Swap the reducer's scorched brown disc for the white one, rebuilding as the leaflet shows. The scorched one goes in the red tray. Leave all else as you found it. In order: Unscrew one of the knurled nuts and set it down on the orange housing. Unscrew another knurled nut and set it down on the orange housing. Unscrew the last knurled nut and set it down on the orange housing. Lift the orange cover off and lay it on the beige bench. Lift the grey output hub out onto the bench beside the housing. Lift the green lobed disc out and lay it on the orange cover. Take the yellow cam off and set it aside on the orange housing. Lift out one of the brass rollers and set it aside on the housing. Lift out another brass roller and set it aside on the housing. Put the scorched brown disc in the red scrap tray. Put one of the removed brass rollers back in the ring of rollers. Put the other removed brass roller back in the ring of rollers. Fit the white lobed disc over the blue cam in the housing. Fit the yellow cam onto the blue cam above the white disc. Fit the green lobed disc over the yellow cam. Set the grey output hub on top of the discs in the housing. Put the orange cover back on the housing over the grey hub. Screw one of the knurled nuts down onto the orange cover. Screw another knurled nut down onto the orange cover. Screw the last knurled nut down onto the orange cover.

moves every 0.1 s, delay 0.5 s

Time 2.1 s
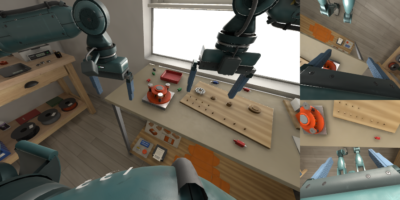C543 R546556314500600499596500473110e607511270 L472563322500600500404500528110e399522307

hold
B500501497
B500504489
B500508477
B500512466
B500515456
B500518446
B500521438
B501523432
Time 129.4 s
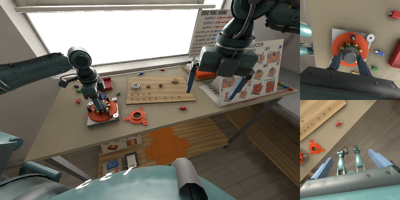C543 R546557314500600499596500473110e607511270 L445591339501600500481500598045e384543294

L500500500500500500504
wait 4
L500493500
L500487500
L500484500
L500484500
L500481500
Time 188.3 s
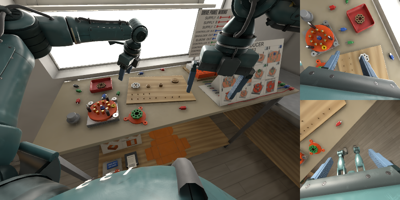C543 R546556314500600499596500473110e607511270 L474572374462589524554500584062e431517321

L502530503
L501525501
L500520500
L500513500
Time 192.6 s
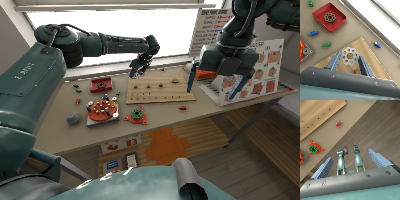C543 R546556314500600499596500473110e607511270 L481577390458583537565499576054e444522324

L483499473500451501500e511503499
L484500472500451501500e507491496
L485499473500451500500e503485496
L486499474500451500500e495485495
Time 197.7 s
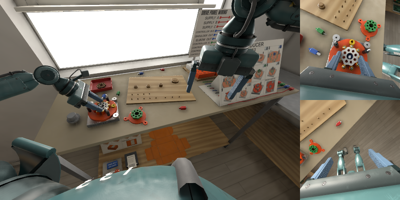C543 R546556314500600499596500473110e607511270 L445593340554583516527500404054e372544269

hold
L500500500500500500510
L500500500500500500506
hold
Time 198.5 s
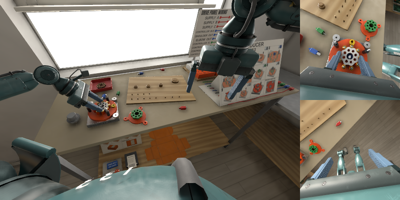C543 R546556314500600499596500473110e607511270 L445593340554583516527500404062e372544269

L500486500500501500464
L501486500500505501500
L502491499499511502500
L501496498499517503500
L500499498500521504500
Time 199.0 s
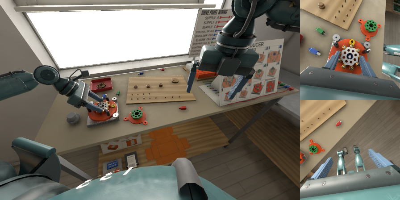C543 R546556314500600499596500473110e607511270 L445592340554583515527500404060e372544269

L500500497500523504500
L500500497500523504500
L499501498500523505500
L499501498501523505500
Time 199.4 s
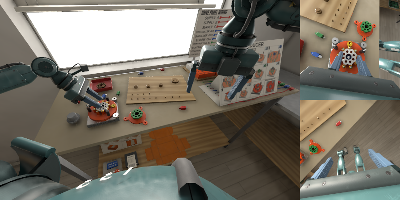C543 R546556314500600499596500473110e607511270 L446588339553584507512500401033e374542273

L499500498501522504500
L498500498501522504500
L498500498502523504500e509489514
L499500499503523503500
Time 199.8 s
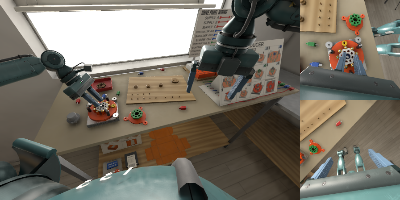C543 R546556314500600499596500473110e607511270 L446588338547588489478500403024e377537282

L499500500503522503500
L498501500502522504500
L498500500503523503500
L499500500503523502500
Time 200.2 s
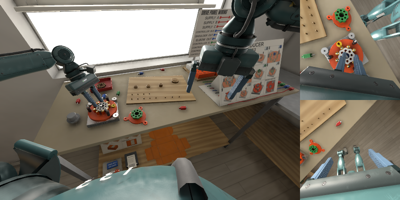C543 R546556314500600499596500473110e607511270 L445588337535591477446500416024e381533289

L499501500504523502500
L499501500504522502500e507492507
L499500500504522502500
L499499501504523502500
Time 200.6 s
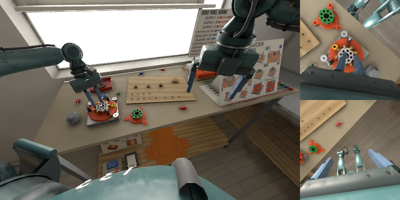C543 R546556314500600499596500473110e607511270 L444588337522593471421500439024e385530294

L499500501504523501500
L499501501504522500500
L499501501504522500500
L500500502504523500500
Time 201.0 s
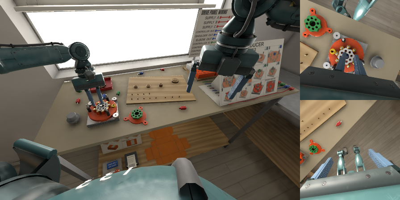C543 R546556314500600499596500473110e607511270 L444588337509595472405500469024e388528297

L500500502505523499500
L500500502505522499500
L500500501504522499500e500497499
L501501502504523498500
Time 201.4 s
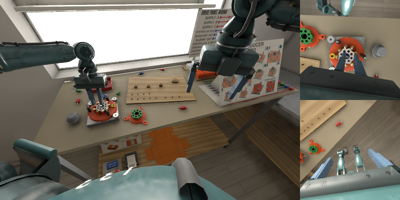C543 R546556314500600499596500473110e607511270 L444588338499597476400500504024e390527299

L501500502504523498500
L500500501503522498500
L501501502503522497500
L501501501503523497500
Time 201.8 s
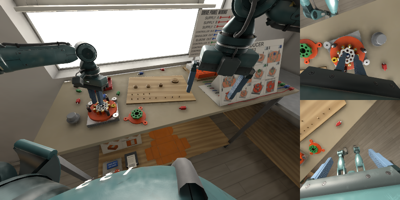C543 R546556314500600499596500473110e607511270 L444588338493599484407500537024e390527299

L501500501503523497500
L502500501503522496500
L502501501502522496500
L501501501502522496500e497499495
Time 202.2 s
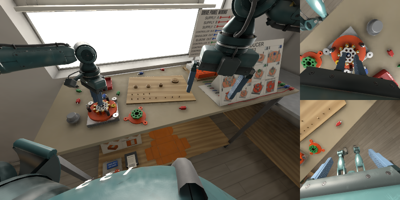C543 R546556314500600499596500473110e607511270 L444589339493599492425500567024e388528297

L502503501502519497500
L503506501501514497500
L502509500500507498500
L500509500
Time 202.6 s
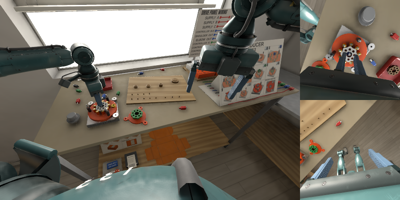C543 R546556314500600499596500473110e607511270 L445589340497600498452500588024e386530295

hold
L500502500
hold
hold
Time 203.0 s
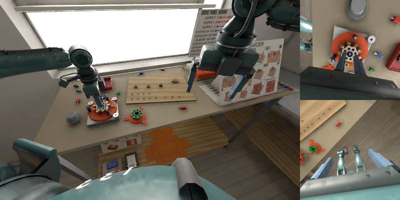C543 R546556314500600499596500473110e607511270 L446591340501600500472500596024e385530294

hold
L500501500
L500503501
L500505500
L500505500
L500500500
hold
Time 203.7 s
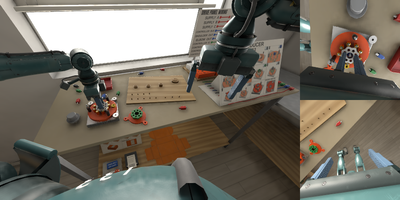C543 R546556314500600499596500473110e607511270 L445593340501600500472500596024e385530294

hold
hold
hold
hold
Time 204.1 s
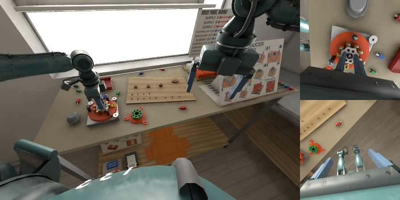C543 R546556314500600499596500473110e607511270 L446594340501600501472500596024e385530295

hold
L500500499
L500501499
L499502500500501500500
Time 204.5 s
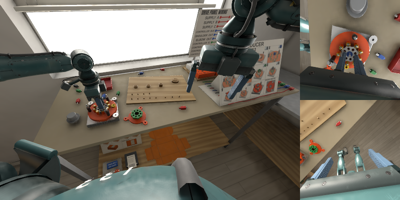C543 R546556314500600499596500473110e607511270 L445594340501600500472500596024e385530295

L500502500
L500502500
L500502500
L500502500
L499502500
hold
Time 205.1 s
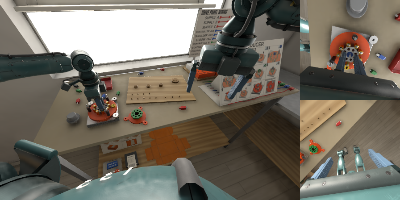C543 R546556314500600499596500473110e607511270 L445594340501600500473500596024e385531294

L500501499
hold
hold
hold
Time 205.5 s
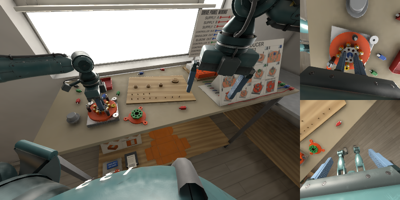C543 R546556314500600499596500473110e607511270 L445595340500600500473500596024e385531294

L500496500
L500492500500500500538
L500490501
L500490501
L500490501
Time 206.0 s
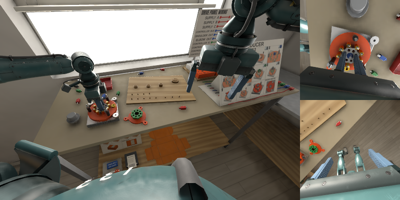C543 R546556314500600499596500473110e607511270 L445596340500600500473500596024e385531294

L500491501
L501494501
L501498500500499501500
L500500500
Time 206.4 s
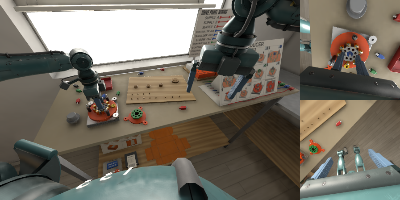C543 R546556314500600499596500473110e607511270 L445592340501600500473500596043e385530294

L500500500500500500500
hold
hold
L499495500
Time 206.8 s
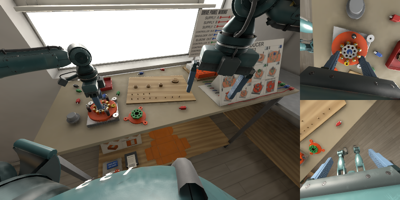C543 R546556314500600499596500473110e607511270 L445589340500600500472500596062e385530294

L500489500500500500465
L506486502
L512486504
L520491506
L525498508
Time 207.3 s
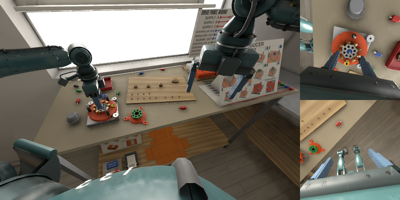C543 R546556314500600499596500473110e607511270 L445588340500600500472500596062e385529294

L522506507
L516512504e511496511
L508515502e506498506
L502515501
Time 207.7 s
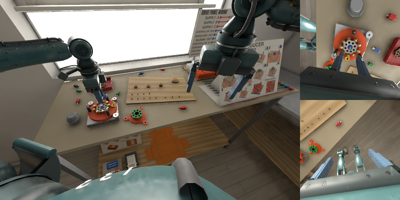C543 R546556314500600499596500473110e607511270 L450583342500600500472500596029e389527298

L500514500
L500511500
L500505500
L500502500
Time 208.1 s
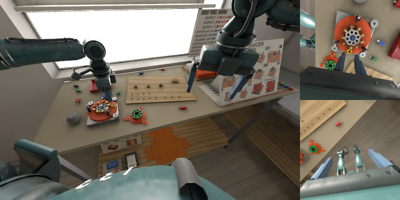C543 R546556314500600499596500473110e607511270 L458587344500600500472500596027e394525303

hold
hold
hold
L500502499
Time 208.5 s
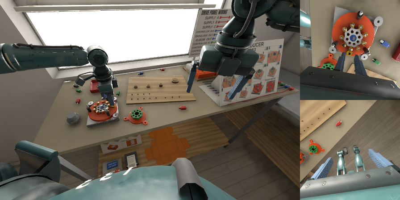C543 R546556314500600499596500473110e607511270 L458592344500600500472500596027e394526304

L501505498
L501509499
L500511500
L500512500
L500511499
L500506500
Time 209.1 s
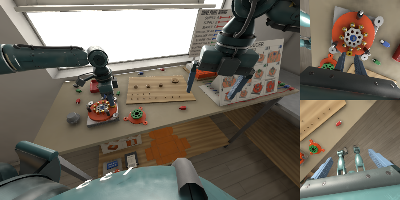C543 R546556314500600499596500473110e607511270 L458593344500600500472500596027e394527304

hold
hold
L500500500500500500490
hold
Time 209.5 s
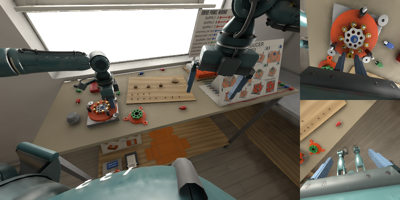C543 R546556314500600499596500473110e607511270 L458597343500600500472500596027e394528304

hold
hold
hold
L500500500500500500496
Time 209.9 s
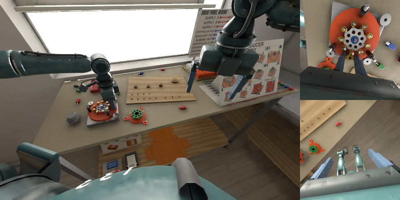C543 R546556314500600499596500473110e607511270 L458598343500600500472500596026e395529305

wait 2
L500494500
L500488500
L500484500
L499482500
L494482498
L487485496
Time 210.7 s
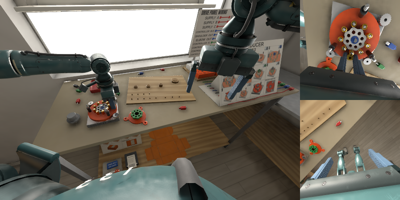C543 R546556314500600499596500473110e607511270 L458598343500600500472500596019e394528304

L478492493
L473499491
L477506493
L484512495
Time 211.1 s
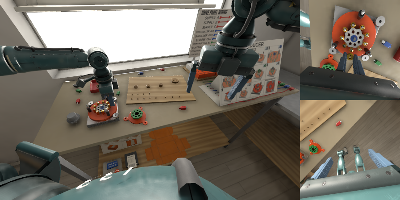C543 R546556314500600499596500473110e607511270 L457591343500600500472500596019e393527303

L492510497
L497505499
hold
hold
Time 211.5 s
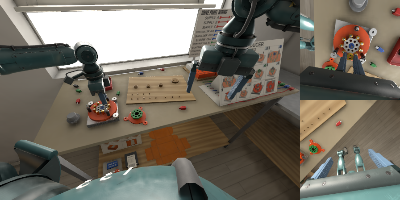C543 R546556314500600499596500473110e607511270 L448588340500600501472499596019e386530295

hold
hold
hold
hold
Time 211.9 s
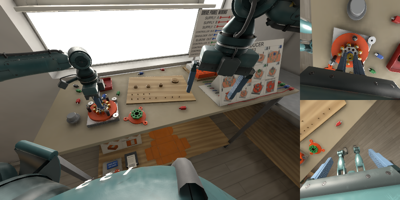C543 R546556314500600499596500473110e607511270 L445592339500600500472500596019e385531294

L500501501
L500502501
L500503500
L500504500
L500505500
L500505500
L500505500
L500504500
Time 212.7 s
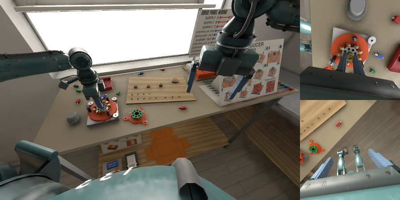C543 R546556314500600499596500473110e607511270 L445592340500600500472500596019e385532294

L500504500
L500504500
hold
hold
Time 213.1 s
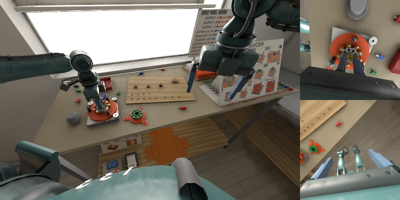C543 R546556314500600499596500473110e607511270 L445595340500600500472500596019e385532294

hold
L500500500500500500510
L500500500500500500507
hold
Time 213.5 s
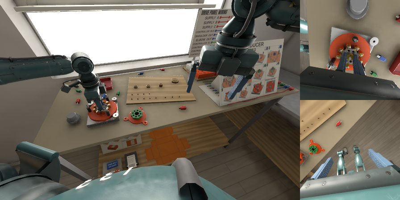C543 R546556314500600499596500473110e607511270 L445596340500600500472500596019e385532294

hold
L500495500
L500487500
L500478500
L499470500
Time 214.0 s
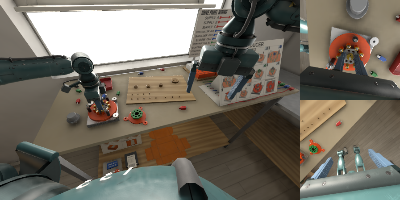C543 R546556314500600499596500473110e607511270 L445596340500600500472500596026e385532294

L503464500500500500540
L510460499500500502540
L521466497498500506535
L533479495496500512500e536471532
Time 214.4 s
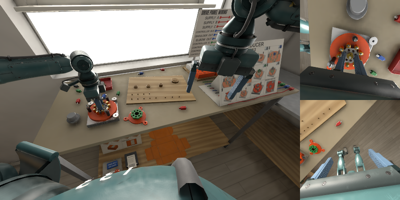C543 R546556314500600499596500473110e607511270 L445592340500600500472500596026e385532294

L540491494495500516500e550469539
L543496493495500517500e557474538
L544499493495500516500e561480534
L544499493495500516500e565485529
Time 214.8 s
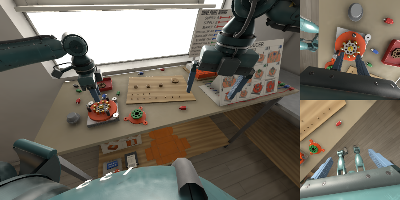C543 R546556314500600499596500473110e607511270 L448576339498600501472499596045e388526297

L541503493496500515500e563493523
L536511494496500514500e560493515
L525520496497500510500e547496509
L515526498e527504506
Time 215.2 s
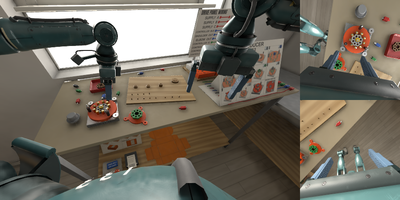C543 R546556314500600499596500473110e607511270 L465572336475597493472499596066e412514313

L507528499
L502527500
L500525500
L500525500
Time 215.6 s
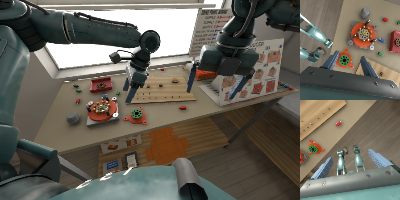C543 R546556314500600499596500473110e607511270 L482575333454588487472499596066e438511320

L500522500
L500517500
L500511500500500500500
L500505500
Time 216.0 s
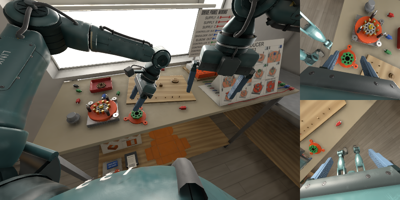C543 R546556314500600499596500473110e607511270 L485587332453587487472499596066e441517322

hold
L500500500
hold
hold
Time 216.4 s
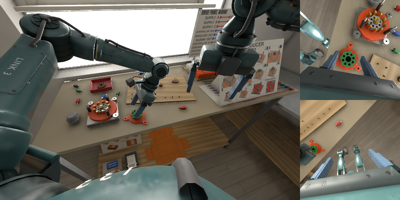C543 R546556314500600499596500473110e607511270 L485596332453587487472499596066e442521324

L500503500
L501505500
L501506500
L500506500499501500500e503500500
L500505499
L500504500500500500500
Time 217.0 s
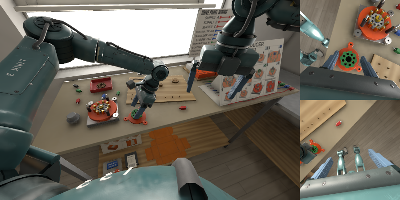C543 R546556314500600499596500473110e607511270 L485596332453587487472499596066e442521324

L500503500
hold
hold
L500500500500500500484
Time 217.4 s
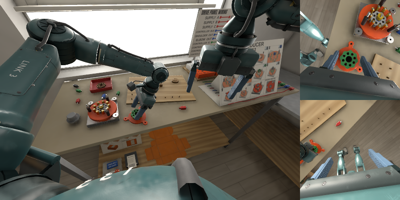C543 R546556314500600499596500473110e607511270 L485599332453587487473500596066e443522324

hold
hold
hold
hold
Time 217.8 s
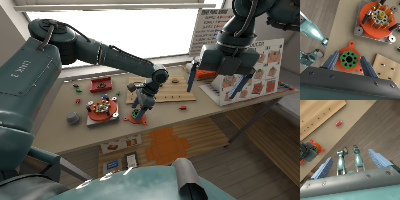C543 R546556314500600499596500473110e607511270 L485600332453587487473500596066e444522324

hold
L500494500500500500490
L500487500
L500480500
L500474500
L500464500
